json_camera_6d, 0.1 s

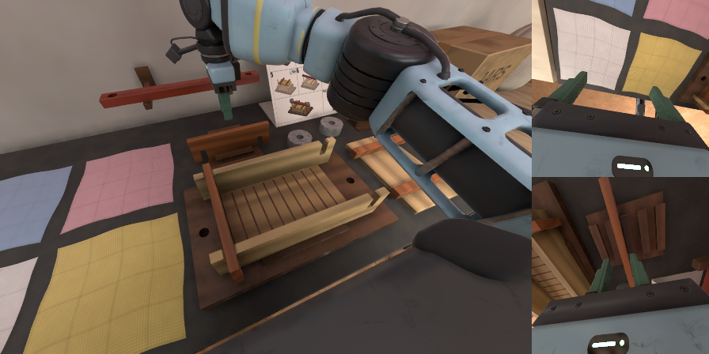R -104 -175 481, -1 64 77, -35 -72 60, 33. L -469 82 149, 0 64 77, 93 -29 24, 110. Base. Head -22 50. Camera 410, 0 -64 -77
{"right": {"position": [-0.104, -0.175, 0.481], "rotation": [-0.938, 0.261, -0.226, -0.345, -0.721, 0.601], "gripper": 0.033}, "left": {"position": [-0.469, 0.082, 0.149], "rotation": [-0.374, -0.711, 0.596, 0.928, -0.286, 0.241], "gripper": 0.110}, "base": [0.000, 0.000, 0.000], "head": [-0.383, 0.873]}

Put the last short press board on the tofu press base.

{"right": {"position": [-0.105, -0.166, 0.500], "rotation": [-0.930, 0.283, -0.233, -0.367, -0.715, 0.595], "gripper": 0.033}, "left": {"position": [-0.469, 0.082, 0.149], "rotation": [-0.374, -0.711, 0.596, 0.928, -0.286, 0.240], "gripper": 0.110}, "base": [0.000, 0.000, 0.000], "head": [-0.382, 0.873]}
